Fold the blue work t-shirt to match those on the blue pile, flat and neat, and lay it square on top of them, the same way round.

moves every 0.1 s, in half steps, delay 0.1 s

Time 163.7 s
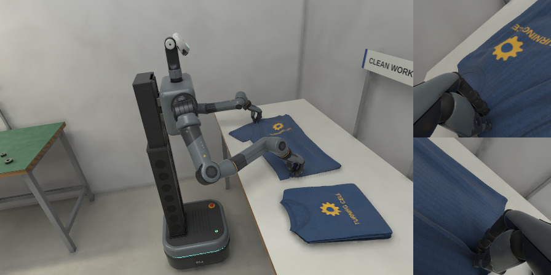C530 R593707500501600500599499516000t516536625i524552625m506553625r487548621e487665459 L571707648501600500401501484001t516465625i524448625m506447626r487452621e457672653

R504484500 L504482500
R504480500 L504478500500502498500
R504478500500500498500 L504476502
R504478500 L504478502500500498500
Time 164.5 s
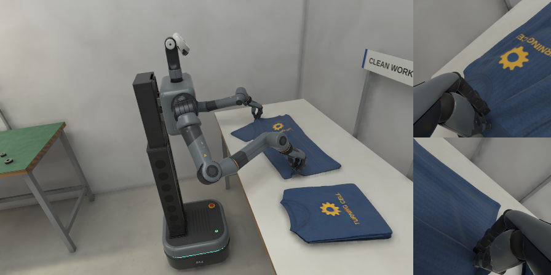C530 R595699500503600501599497515000t516536625i524552625m506553625r487548621e488664458 L572699648503600501401503485001t516465625i524448625m506447626r487452621e459671655

R502492500
hold
hold
hold
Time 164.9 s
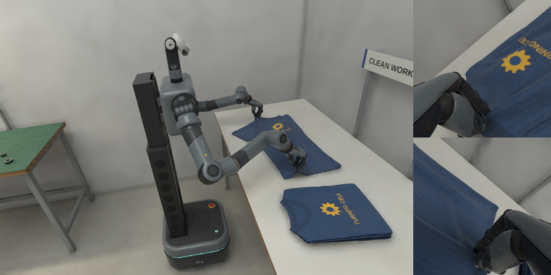C530 R595697500503600501599497515000t516536625i524552625m506553625r487548621e489663457 L573697648504600501401504485001t516465625i524448625m506447626r487452621e460671655

hold
hold
hold
hold
R504490500500500498500 L506490501
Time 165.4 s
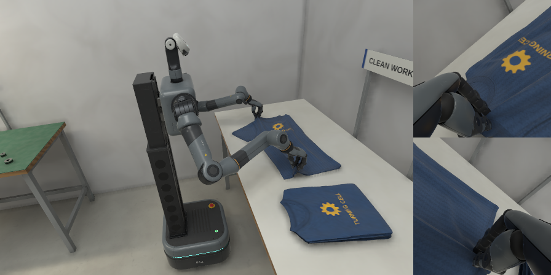C530 R595697500503600501599497515000t516536625i524552625m506553625r487548621e489663457 L573697648504600501401504485001t516465625i524448625m506447626r487452621e460671655

R510480501 L512480503500500498500
R516476500500500498500 L516476504
R518476500500500496500 L516476504500500498500
R518474500 L518472504500500496500
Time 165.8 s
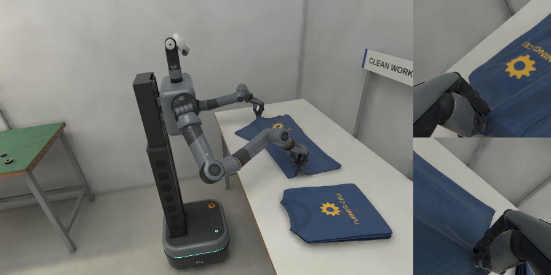C530 R598693500505600501599495515000t516536625i524552625m506553625r487548621e491662457 L575693649505600501401505485001t516465625i524448625m506447626r487452621e462671655

R520468500500500496500 L520470504500500496500
R522466503500500496500 L522468503500500496500
R524468503500500496500 L524468505500500496500
R526466501501500494500 L526466505501500494500
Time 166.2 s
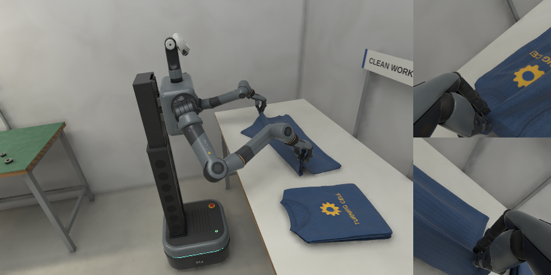C530 R603686501508600502599492515000t516536625i524552625m506553625r487548621e495661458 L580686650508600501401508485001t516465625i524448625m506447626r487452621e467669656

R528464501501500494500 L528464505501500494500
R528464501501500494500 L530464504501500494500
R532464504501500494500 L532464504501500494500
R534466504501500494500 L532464506503500494500
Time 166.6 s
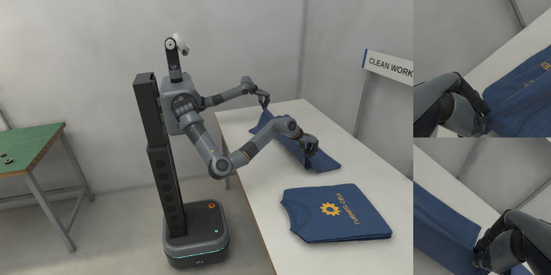C530 R609678501512599502598488515000t516537625i524552625m506553625r487548621e500659459 L587678651512599502402512485001t516464625i524448625m506447626r487452621e473667657

R534466504501500494500 L533464506503500494500
R534464504501500494500 L535464506501500494500
R536464504501500494500 L537464507501500494500
R538466503501500494500 L537464507501500492500
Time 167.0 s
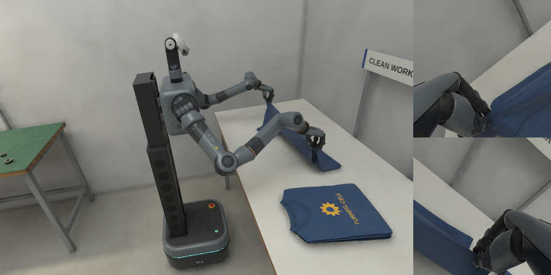C530 R617670502516599503598484515000t516537625i524552625m506553625r487548621e507656461 L594670652516599503402516485001t516464625i524448625m506447626r487452621e480664657

R538466505501500492500 L538466505501500492500
R538466505501500492500 L538468505501500494500
R538468505501500492500 L538468505501500494500
R538470505501500492500 L540470505501500492500
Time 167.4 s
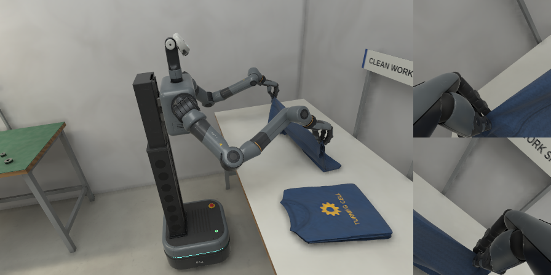C530 R626663503521598504597479515000t516537625i524552625m506553625r487548621e513653464 L603663653521598503403521485001t516464625i524448625m506447626r487452621e488660657

R536472504499500492500 L540472505501500492500
R536474504499502492500 L538474505501500492500
R536474504501502494500 L538476505501502492500
R536476504501500494500 L535478506503502492500
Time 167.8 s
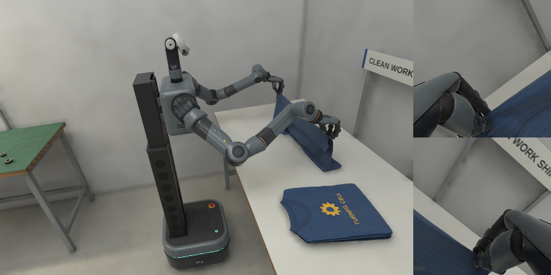C530 R634657504526597503596474514000t516537625i524552625m506553625r487548621e519650468 L612657654526597504405526486001t516464625i524448625m506447626r487452621e495656655

R534478504501500492500 L535478506501500494500
R532482504501500494500 L534480504501500494500
R532482504501500494500 L532482504501500494500
R530484504501500494500 L530486504501500494500
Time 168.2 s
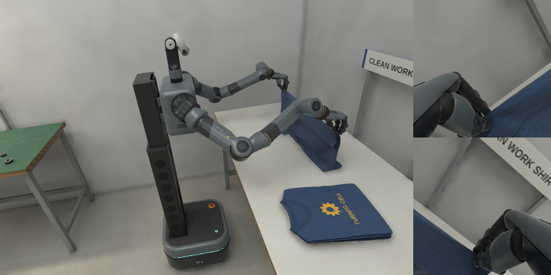C530 R642653505530595504594470514000t516537625i524552625m506553625r487548621e524646472 L620653655530595504406530487000t516464624i524448625m506447626r487452621e500652654

R526486505501500494500 L528486503
R524488505 L524488503500500496500
R520490502500500496500 L520490502500500496500
R510494499 L512494501
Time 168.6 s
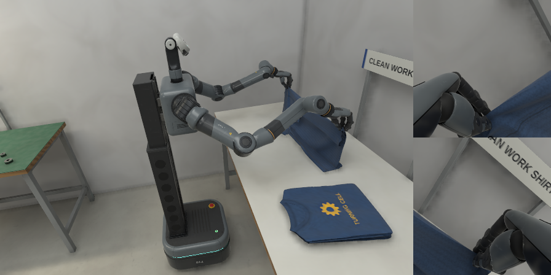C530 R648650506533594505593467514000t516537625i524552625m506553625r487548621e528643475 L626650656533594504407533487000t516464624i524448625m506447626r487452621e505649652

R502496500
hold
hold
hold
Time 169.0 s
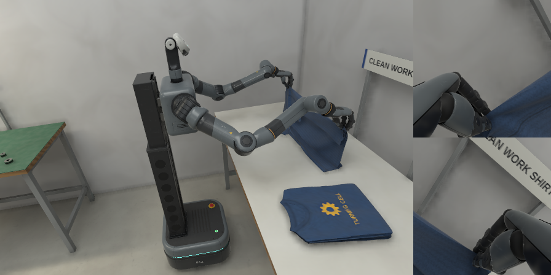C530 R649649506534594505593466514000t516537625i524552625m506553625r487548621e529643476 L627649656533594505407534487000t516464624i524448625m506447626r487452621e506648652

R500500498
hold
hold
hold
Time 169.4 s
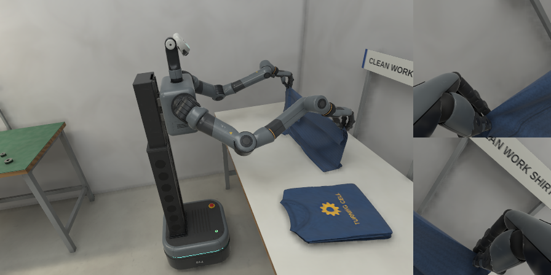C530 R649649506534594505593466514000t516537625i524552625m506553625r487548621e529643476 L627649656533594505407534487000t516464624i524448625m506447626r487452621e506648652

hold
hold
hold
hold
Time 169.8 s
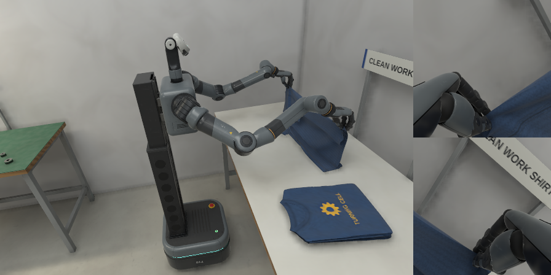C530 R649649506534594505593466514000t516537625i524552625m506553625r487548621e529643476 L627649656533594505407534487000t516464624i524448625m506447626r487452621e506648652

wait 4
R492502499 L492502499500500498500
R482506498 L482506498
R476506497500500498500 L476506499500500498500
R476508495 L476506497e476514513
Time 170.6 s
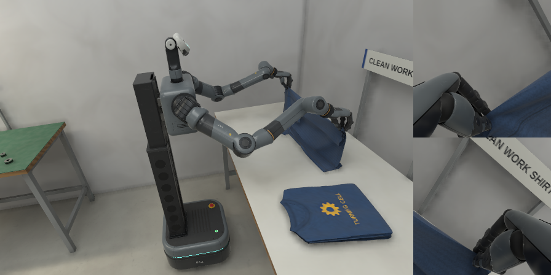C530 R646650506534594505593466513000t516537625i524552625m506553625r487548621e527644475 L625650656534594505407535487000t516464624i524448625m506447626r487452621e504650652

R474510497500500498500 L476510497500500498500
R474512497500500498500 L474514497500500498500
R476514497500500498500 L474514497500500498500
R476516495502500498500 L474514497500500498500
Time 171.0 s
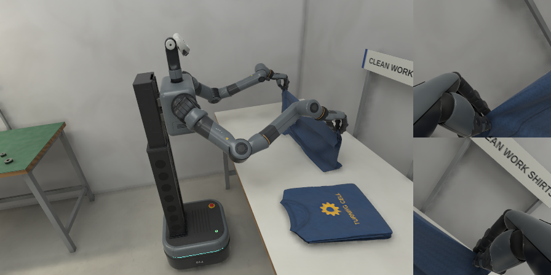C530 R641653505536593505592464513000t516537625i524552625m506553625r487548621e523648472 L620653655536593505408536487000t516464624i524448625m506447626r487452621e499654655

R474518497502500496500 L476516497500500498500
R476520497500500496500e474514483 L478520497500500496500
R478524497 L478524497500500496500
R478526497500500498500 L478526497500500496500
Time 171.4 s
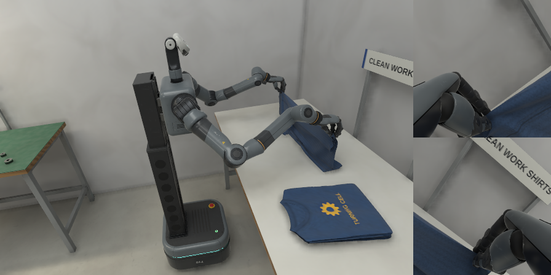C530 R636657504538592505591462513000t516537625i524552625m506553625r487548621e517652468 L615657655538592505409539487000t516464624i524448625m506447626r487452621e493658655

R478530497500500496500 L478530497
R480532498501500494500 L480532498500500496500
R482534498 L480534498500500496500
R482536498500500496500 L480536498500500496500
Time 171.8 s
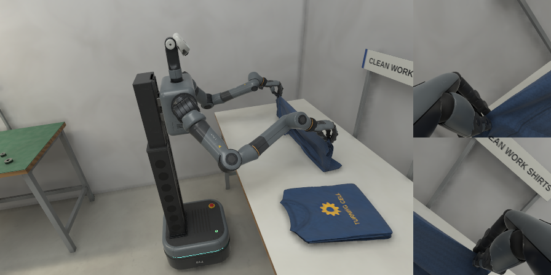C530 R632664504541591506590459513000t516537625i524552625m506553625r487548621e511657466 L610664654541591506410541487000t516464624i524448625m506447626r487452621e486663655

R480538498503500494500 L480538498500500496500
R480540498 L480542498500500496500
R482540498500500496500 L480542498501500494500
R482542498501500494500 L480542498501500494500
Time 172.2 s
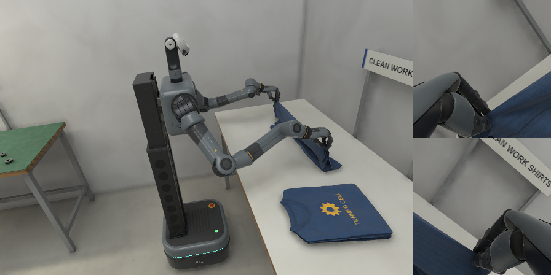C530 R628672503544590507589456512000t516537625i524552625m506553625r487548621e504662466 L606672654544590506411544487000t516464624i524448625m506447626r487452621e479667653

R480542496501500494500 L480540498500500496500
R478538497500500496500 L480540498500500496500
R478536497500500496500 L478538497500500496500
R478536497500500496500 L476536497500500496500
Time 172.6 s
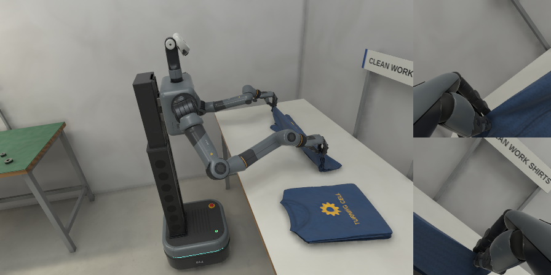C530 R623681503547588507587453512000t516537625i524552625m506553625r487548621e497667467 L602681653547588507413548487000t516464624i524448625m506447626r487452621e472672650

R476534497500498496500 L474534497500500496500
R474530497501498494500 L472532497500500496500
R470530496 L470530496500500496500
R468528494502500496500 L468528496501500494500
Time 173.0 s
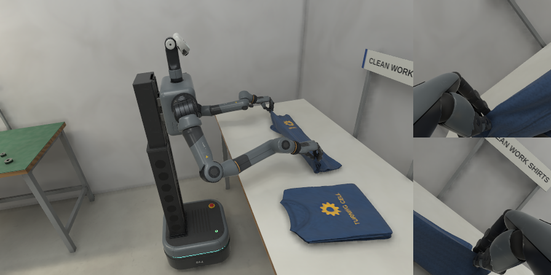C530 R618689502550586507585449513000t516537625i524552625m506553625r487548621e490671468 L596689652550586507415550488000t516464624i524448625m506447626r487452621e464675647

R470526494503500494500 L466526496
R468524496 L466524496500498496500
R468524496500500498500 L466522496
R468522496500500496500 L466522496500500496500
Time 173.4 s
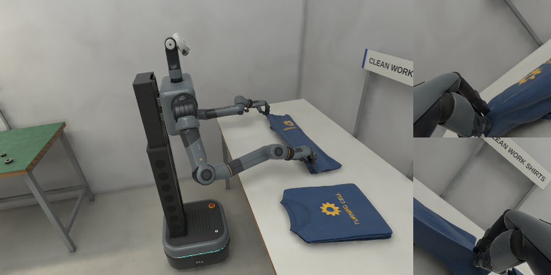C530 R611694501553585508584447513000t516537625i524552625m506553625r487548621e481674470 L589694651553585508416553487000t516464624i524448625m506447626r487452621e456678642

R468518496 L468520496
R468518496 L468520496
R470516494 L470516496
R470516494 L470516496
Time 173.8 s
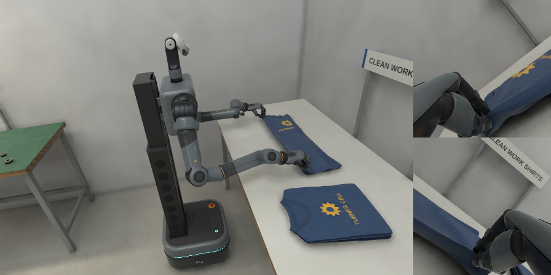C530 R604699500554584508583446513000t516537625i524552625m506553625r487548621e473676471 L582699650554584508417555487000t516464624i524448625m506447626r487452621e448679639

R470514496 L470514494
R472512497 L472512495
R474510497 L472512497
R474510497 L474510497
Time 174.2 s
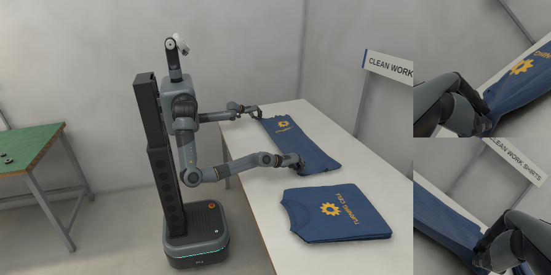C530 R598702499554584508583446513000t516537625i524552625m506553625r487548621e466677472 L575702649554584508417555487000t516464624i524448625m506447626r487452621e442680636

R476510497 L476508497
R478508497 L476508497
R480506498 L480506498
R480506498 L482506498
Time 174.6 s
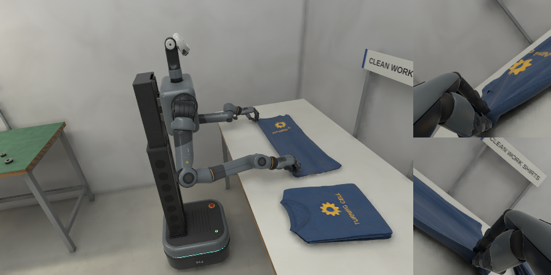C530 R592704499554584508583446513000t516537625i524552625m506553625r487548621e461677472 L570704649554584508417554487000t516464624i524448625m506447626r487452621e436679634

hold
L496502500
R500500500
hold
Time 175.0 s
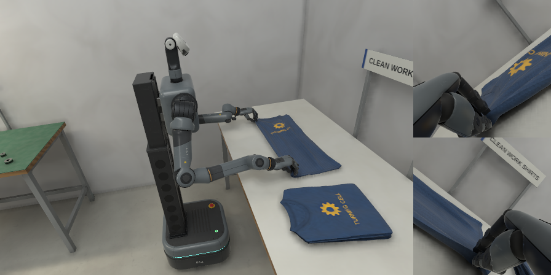C530 R591704499554584508583446513000t516537625i524552625m506553625r487548621e458676473 L568704648554584508417555488000t516464624i524448625m506447626r487452621e434679633

hold
R510490501 L510490501
R520480502 L520480502
R526476503500500502500 L526476503500500502500
